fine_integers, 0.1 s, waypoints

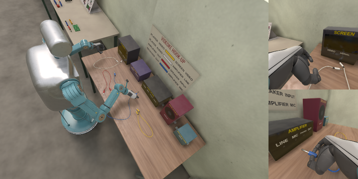R 558 -305 52, 58 15 -80, 25 -97 0, 2, tips 18 34 106, 18 57 108, 6 45 62. L 493 278 116, 46 -45 -77, -70 -71 0, 15, tips 17 -26 106, 17 -68 108, 6 -44 74. Base. Camera 109 -737 1196, 35 37 -86, 85 -51 13
55841,-30461,5235,-28835,-3617,-9607,165,1758,3435,10558,1840,5736,10754,607,4465,6238,49283,27772,11597,25236,-10382,9204,1475,1715,-2605,10616,1713,-6788,10789,638,-4373,7440,0,0,0

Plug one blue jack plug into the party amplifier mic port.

57311,-32069,4720,-29310,-2064,-9753,0,1830,4078,10213,1972,4869,10293,608,4467,6228,49334,27745,11504,25231,-10374,9198,1466,1681,-2521,10658,1718,-6777,10767,642,-4376,7474,-60,12,-1
